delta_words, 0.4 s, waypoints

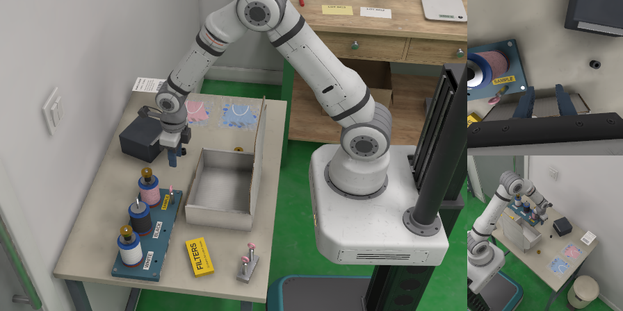R -167 1083 1108, -4 100 1, 24 0 97, 34. Base. Camera 1182, 0 70 72, 100 0 0

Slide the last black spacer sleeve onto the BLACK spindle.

R right 10 down 59 away 118 cw 2 tipright 2 B500500500
